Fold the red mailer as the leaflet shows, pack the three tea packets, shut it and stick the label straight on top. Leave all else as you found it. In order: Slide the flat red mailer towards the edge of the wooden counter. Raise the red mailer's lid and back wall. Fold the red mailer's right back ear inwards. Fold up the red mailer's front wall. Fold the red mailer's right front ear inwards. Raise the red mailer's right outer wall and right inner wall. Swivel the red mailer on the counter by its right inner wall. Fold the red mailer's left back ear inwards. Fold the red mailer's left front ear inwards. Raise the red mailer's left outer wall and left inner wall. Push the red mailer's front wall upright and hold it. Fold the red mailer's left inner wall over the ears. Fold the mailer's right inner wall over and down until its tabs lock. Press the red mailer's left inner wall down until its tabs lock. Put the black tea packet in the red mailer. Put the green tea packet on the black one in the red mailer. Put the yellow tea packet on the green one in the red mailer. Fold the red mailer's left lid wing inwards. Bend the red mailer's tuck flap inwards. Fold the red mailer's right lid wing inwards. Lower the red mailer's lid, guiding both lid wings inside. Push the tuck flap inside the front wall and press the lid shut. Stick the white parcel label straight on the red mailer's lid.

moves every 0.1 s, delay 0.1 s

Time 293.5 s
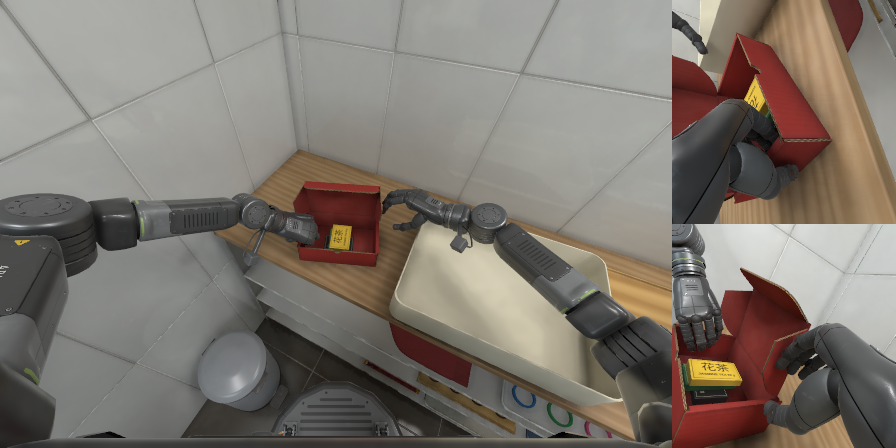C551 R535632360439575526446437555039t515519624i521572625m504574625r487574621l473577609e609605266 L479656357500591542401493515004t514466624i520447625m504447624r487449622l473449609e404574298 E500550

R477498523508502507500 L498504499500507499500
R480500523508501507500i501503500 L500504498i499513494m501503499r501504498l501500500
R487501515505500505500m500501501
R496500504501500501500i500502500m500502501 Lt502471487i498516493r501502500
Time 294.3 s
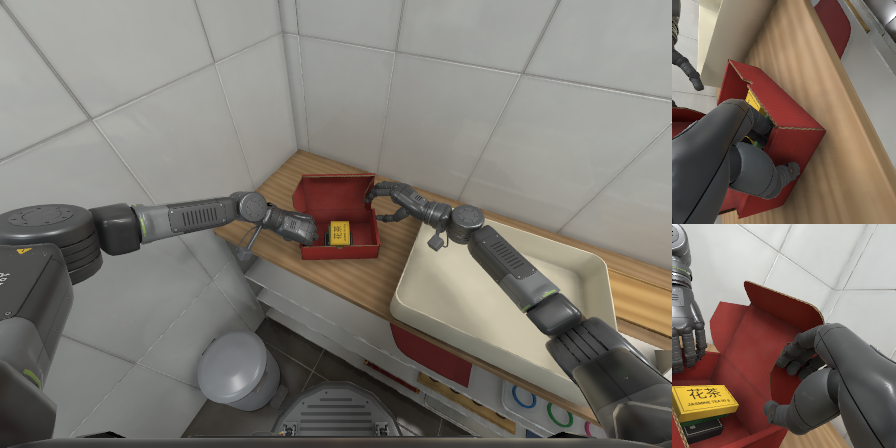C551 R530631365435569532451431553041t515519624i521575625m504575626r487574621l473577609e603609268 L479655357504591542403494523003t516464624i519445625m504447625r488452621l473449609e404575297 E500550

R531497489492496492500e526474499
R531497494493496493500e520477502
R521498498496497496500m500499499 Lt500471487i495516493r501501499
hold
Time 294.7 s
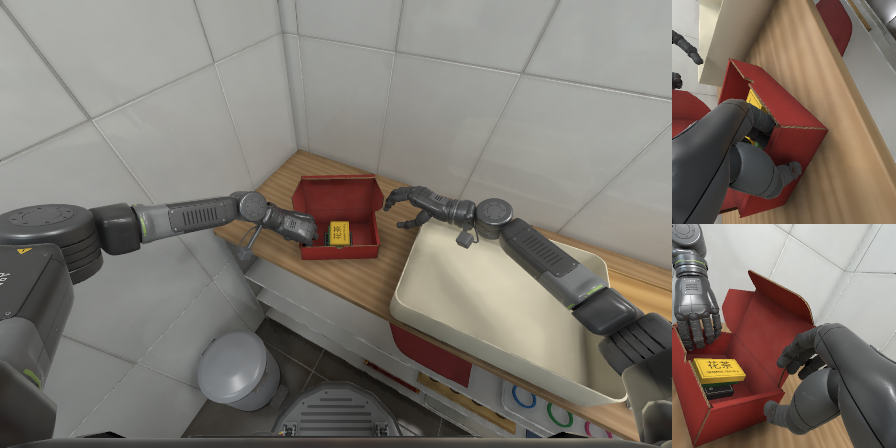C551 R544630359443580519441444557041t515519624i521575625m504575626r487574621l473577609e615599266 L479655357504591542403494522003t518465624i525445625m504448625r487452621l473449609e404575296 E500550

hold
Lt501472488i499518492m500504498r501504498
hold
Le500510496
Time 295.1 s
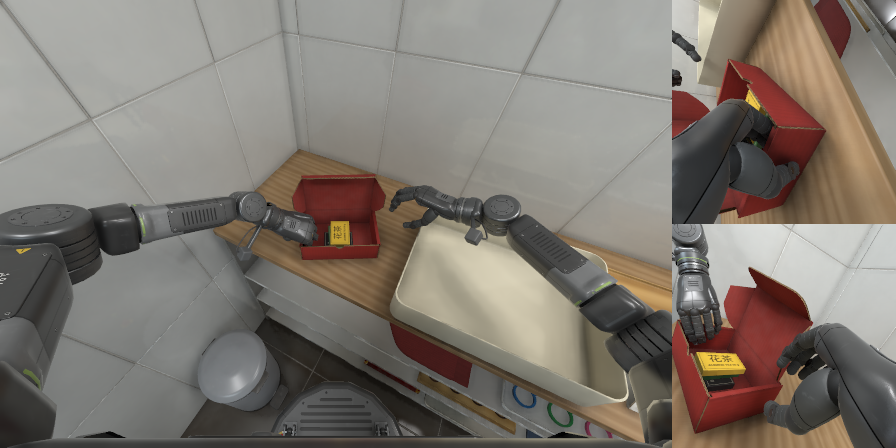C551 R544630359443580519440444557040t515519624i521575625m504574625r487574621l473577609e615599267 L478655357504591542403494523003t516464624i520444625m504447625r488451621l473449609e404575297 E500550

Le500521492
Le500526489
Le502527489
Le503527488
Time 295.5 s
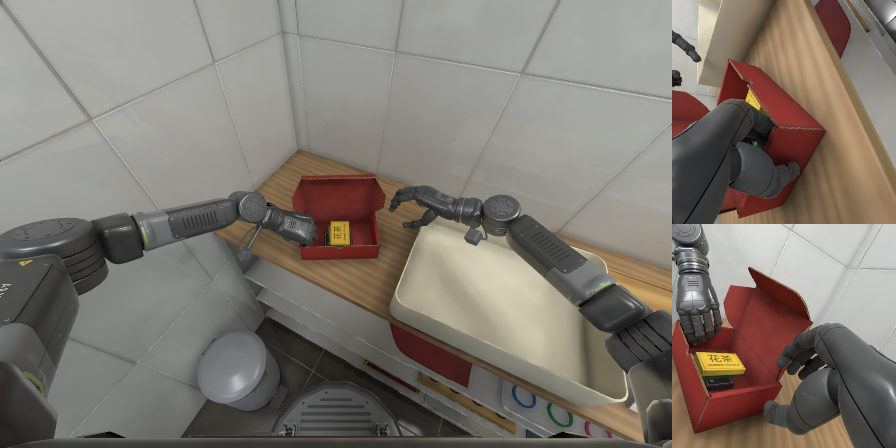C551 R544631359443580519440444557040t515519624i521575625m504574625r487574621l473577609e615599267 L479656357504591542403494523003t516464624i521444625m504447625r488451621l473449609e404584293 E500550

Le505527489
Le506527488
Lt501472488r500503499e509528488
Le511527488
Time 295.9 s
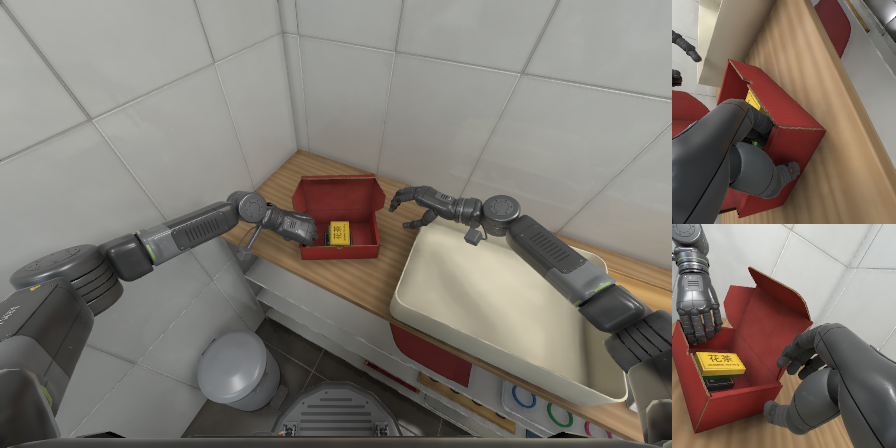C551 R544631359443580519440444557040t515519624i521575625m504574625r487574621l473577609e615599267 L478655357504591542403494523003t516464624i521444625m504447625r488451621l473449609e405592289 E500550

Le513527488
R500499499 Le515527488
L501504498e517526488
Le519525488
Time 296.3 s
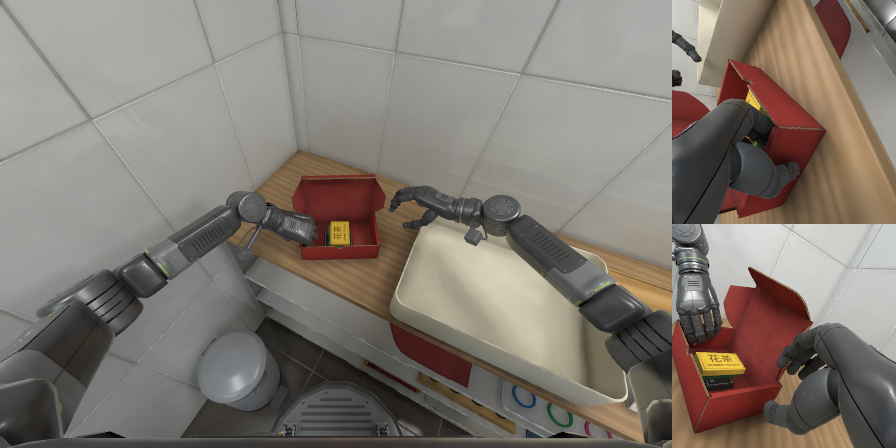C551 R544630359443580519440444557040t515519624i521575625m504574625r487574621l473577609e615599267 L478656357504591542403494523003t516464624i521444625m504447625r487451621l473449609e410605282 E500550

Le519522489
L501504498499500501500
hold
hold
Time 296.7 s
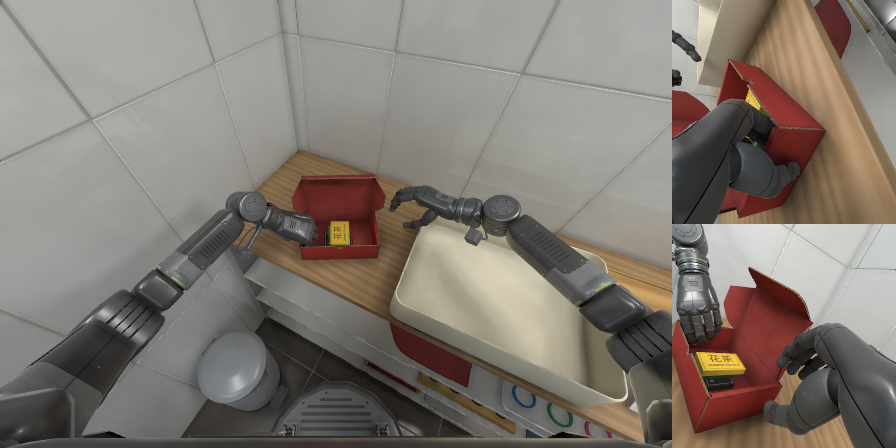C551 R544630359443580519440444557040t515519624i521575625m504574625r487574621l473577609e615599267 L478656357504591541403494522003t516464624i521444625m504447625r487451621l473449609e415610280 E500550

L500499500500500500500t500472487r501502499
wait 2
L500500499t500473488i499519492r500504498
L500499499
hold
Lt499473488i499519491r501503499
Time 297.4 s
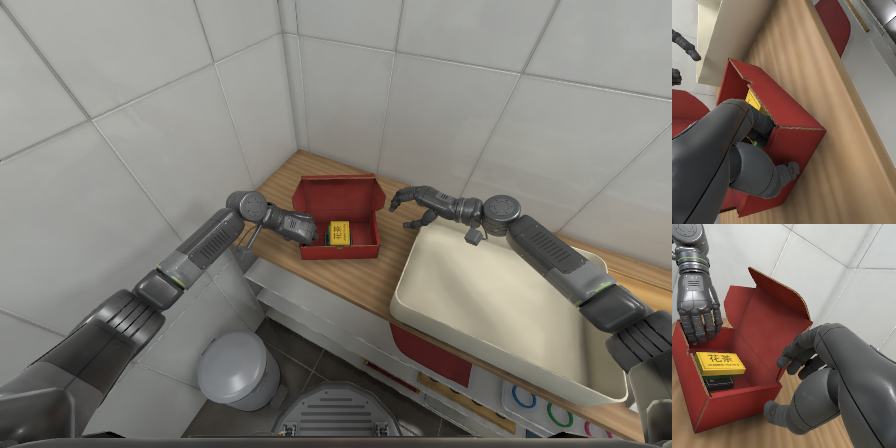C551 R544631359443580519440444557040t515519624i521575625m504574625r487574621l473577609e615599266 L478655357503591541403494522003t516464624i520444626m504447625r487451621l473449609e415610280 E500550

hold
R500496500499500500500t500497500i500503500m500504500r500504500l500503500 Lt499478491i499516493m500503498r501502499
R504480507494499500500t500492500i500508500m500509500r500509500l500506500 Lt499491497i500506498m500501499r500501499
R509462515488497501500t500491500i500509500m500510500r500510500l500509500 Lt500501500i501500500m500499500r499500500
R510458522484496501500i500507500 Li501499500m500499500r499499500l500498500
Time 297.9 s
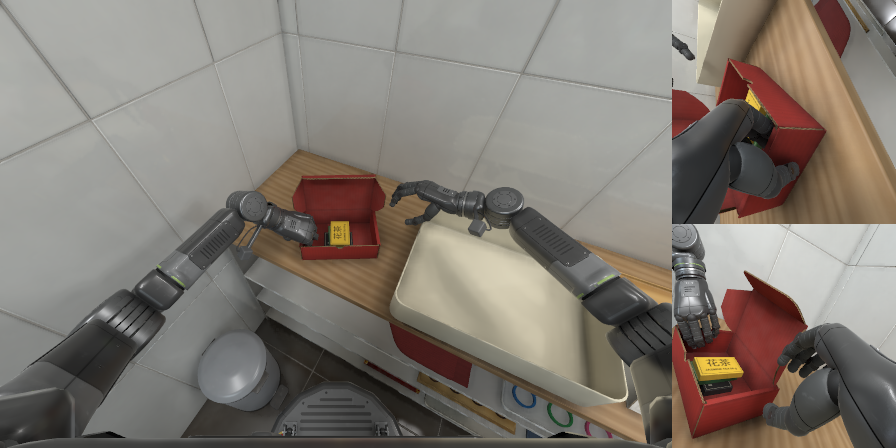C551 R546625361442581513440447560050t515515624i521579625m504580625r487580621l473581610e615597268 L478655357503591541403494522005t516465624i520444626m504446625r487451621l473449609e415610280 E500550

R507465526482496500500l500504500 L499498499t500501500i500498500m500498500r500498500l500497500
R502481527483496500500 L499494498t500501500i500498500m500497500r500497500l500497500
R498497525485496499500 L499488497t500504500i500494500m500494500r500493500l499494500
R496507524487497499500 L500485497t499511499i500488499m500488500r500488500l499487501
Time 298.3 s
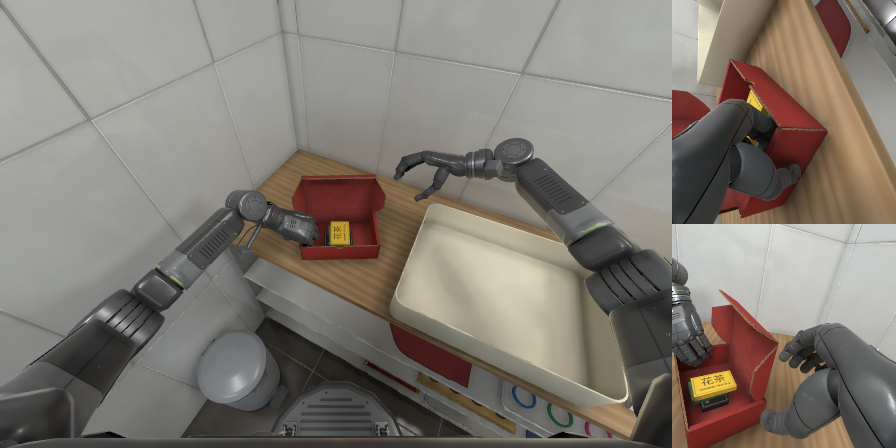C551 R548615372442580487435464568059t515510624i521584625m504584625r487585621l473587610e605585288 L478653356503591541403494522011t516468624i521440626m504443625r487447621l473446608e414609279 E500550

R496507521489497499500 L500483497500501500500t499515500i500485499m500485500r500477501l499479501
R495504512493498499500 L500476496t499517501i500484500m500482501r500476500l500482501
R495501504 L499467494500500499500t500516500i500484500m500482500r501482500l500483500
R496501500 L496462490499499497500t500510500m500487500r501489500l501488500
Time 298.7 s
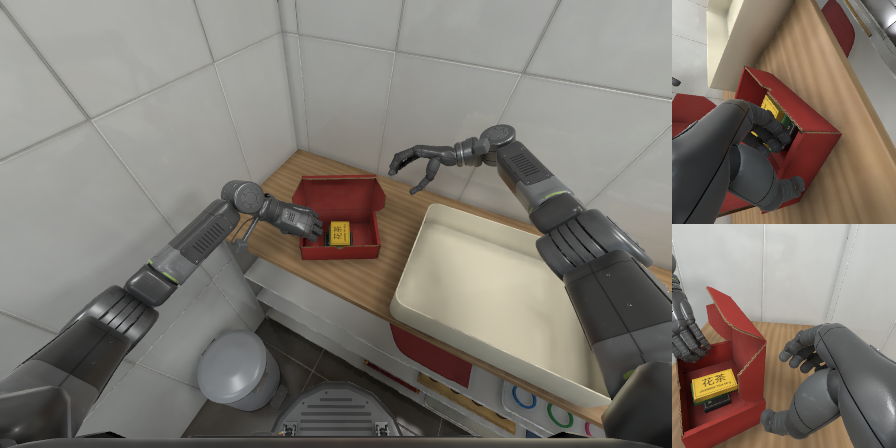C551 R546617377443579476433473569059t515510624i521584625m504584625r487585621l473587610e594581297 L479645355504591541403494523043t515483624i521424625m504426625r487424622l472426610e413608280 E500550

R494500500 L492460489496498495500r501493500
R493501501500500499500 L487461495491494490500l501495499
R493501502 L483464502486489486500l500497499
R494500502500501499500 L480467506482486484500
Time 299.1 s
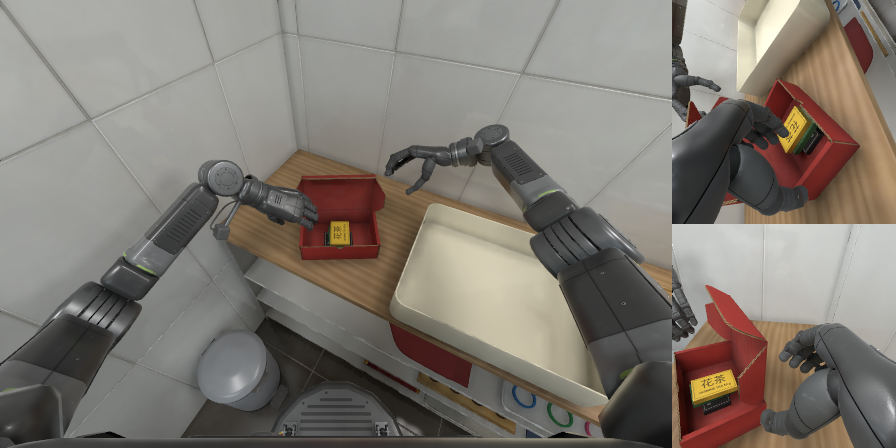C551 R544618378444579476433473569059t515510624i521584625m504584625r487585621l473587610e591581299 L475629352511594534402506517060t515491624i521415625m504416625r488415622l473415609e407604281 E500550

R494500502 L481468508481485483500
R495500501500501499500 L483471509481484484500
R496500501 L484477510480483485500
R497499501501501499500 L486484512480482486500
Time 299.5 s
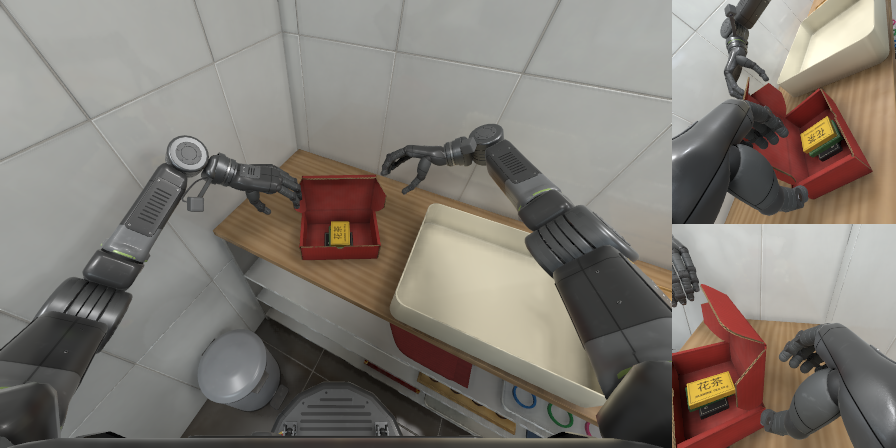C551 R542618379444580477433474570059t515510624i521584625m504584625r487585621l473587610e590581299 L468617355529595511405530489060t515491624i521415625m504416625r488415622l473413609e405601281 E500550

R498500501 L488491514480480486500
R498500500500501500500 L491497516481479487500
R498500500500501500500 L493501517481479487500
R498500500 L495503517481477487500
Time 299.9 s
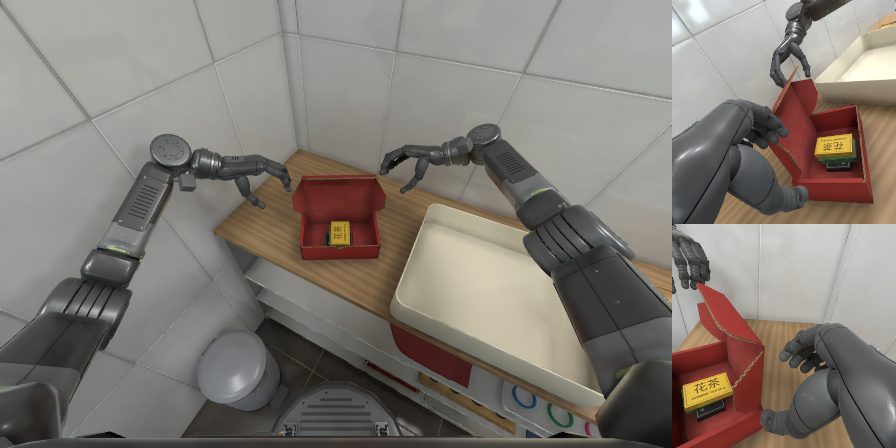C551 R541619380445580478434474571059t515510624i521584625m504584625r487585621l473587610e590581299 L464614362550587494424540448060t515491624i521415625m504416625r488415622l473413609e406601282 E500550

R499500500500501499500 L496504515484479489500
L497502509491487493500
hold
L501499499500499500500
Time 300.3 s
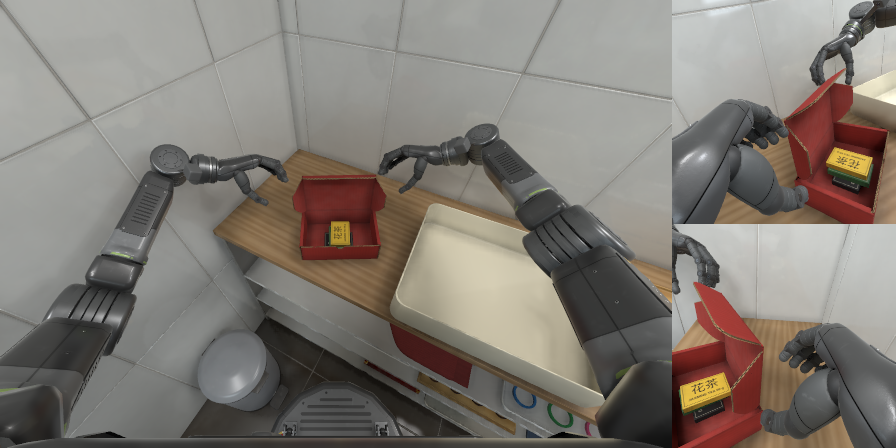C551 R540619381445581478435475571059t515510624i521584625m504584625r487585621l473587610e589581299 L463615367560579492441538429060t515491624i521415625m504416625r488415622l472413609e407603280 E500550

hold
hold
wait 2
R500498498
L501499498
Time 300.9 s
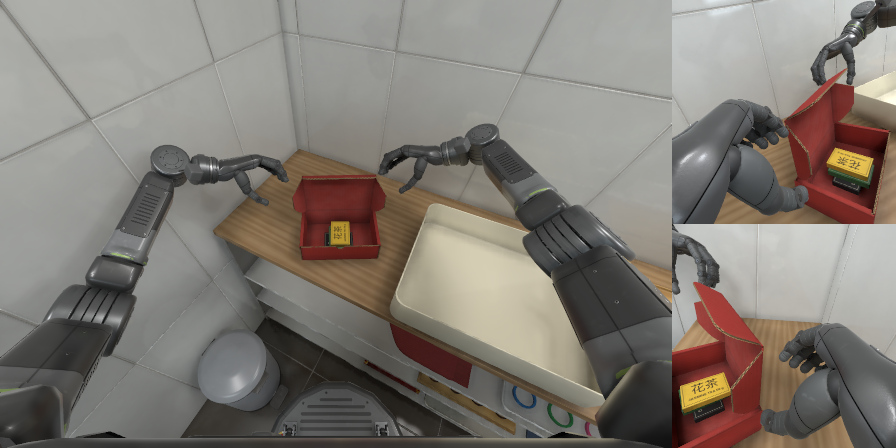C551 R540619381445581478435475571059t515510624i521584625m504584625r487585621l473587610e589581299 L463615367560580492441538429060t515491624i521415625m504416625r488415622l472413609e407603280 E500550

hold
hold
hold
R499498499 L507502511497501502500
R497497499500499501500 L514505523493501503500
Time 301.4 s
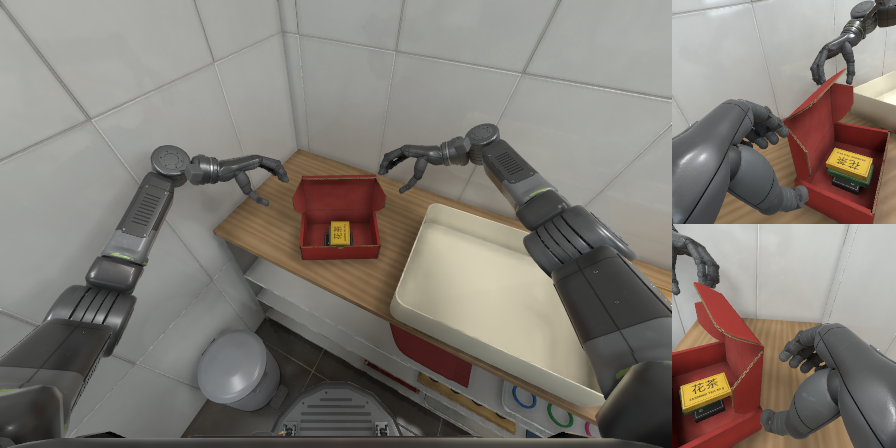C551 R540619381445581478435475571059t515510624i521584625m504584625r487585621l473587610e590581299 L463615366560580492441538429060t515491624i521415625m504416625r488415622l472413609e407604280 E500550

R496498500 L517506530492502503500
R494499499 L517507527492502502500
R485499496 L522505515495502501500
R477500492e501504499 L526503502498501501500
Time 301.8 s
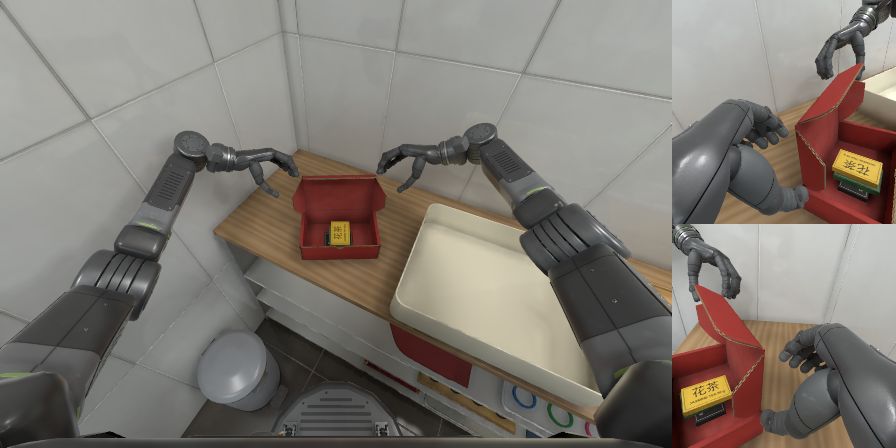C551 R538619380445580478434474571059t515510624i521584625m504584625r487585621l473587610e589581299 L470618378557580481438527427060t515491624i521415625m504416625r488415622l472413609e420594295 E500550

R474500491e500504499 L525501496
R476499493e498502501 L522499495
R479499495e495503502 L521499496
R481499495500499501500 L520499495501500500500
